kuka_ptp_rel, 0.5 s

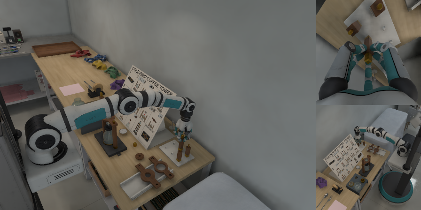R joints 4 76 38 0 66 -94, 798 -45 117, 0 0 -100, -1 100 0, 24, tips 0 -20 147, 20 -6 147, 12 16 147, -12 16 147, -20 -6 147. Torso joints 700. Base. Camera 35 -762 1012, 51 67 -54, 82 -57 6

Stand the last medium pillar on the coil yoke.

PTP_REL {A1 0.00, A2 1.03, A3 -0.90, A4 0.00, A5 -0.11, A6 0.00}
GRIP(3.2)
SET_thumb({thumb_x 0.0, thumb_y 16.0, thumb_z -10.5})
SET_index({index_x -22.1, index_y 7.0, index_z -16.1})
SET_middle({middle_x -12.9, middle_y -18.7, middle_z -16.4})
SET_ring({ring_x 12.9, ring_y -18.5, ring_z -16.2})
SET_little({little_x 21.3, little_y 6.6, little_z -15.3})
